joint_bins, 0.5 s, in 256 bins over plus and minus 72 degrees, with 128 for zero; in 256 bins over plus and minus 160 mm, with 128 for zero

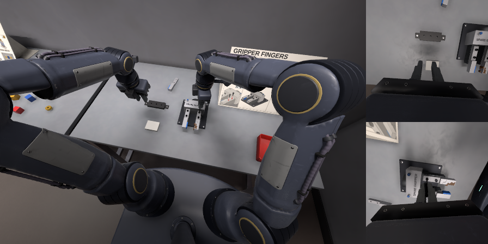R joints -38 43 -6 83 -14 66 115, 462 29 126, 0 0 -100, -97 -25 0, 4. L joints 15 2 12 113 -24 54 8, 403 290 165, 21 0 -98, 1 -100 0, 23. Torso joints 526. Base. Head 13 58. Camera 39 17 644, 51 12 -85, 23 -97 0

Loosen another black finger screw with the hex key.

118 130 112 130 140 123 188 0 128 128 128 128 128 128 128 54 128 128 128 128 128 128
